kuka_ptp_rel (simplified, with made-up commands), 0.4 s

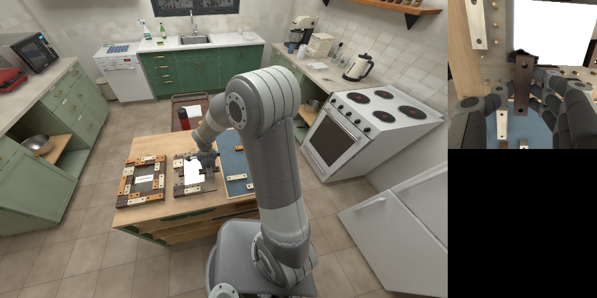R joints -30 27 5 118 -15 39 15, 452 263 86, 2 0 -100, 97 24 2, 24, tips 0 -25 176, 30 24 178, 0 23 178, -30 22 178. Torso joints 831. Base. Camera 16 160 815, 63 3 -78, 4 -100 0

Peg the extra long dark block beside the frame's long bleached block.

PTP_REL {A1 -5.23, A2 -1.15, A3 0.18, A4 4.97, A5 0.48, A6 -4.37, A7 7.41}
GRIP(9.8)
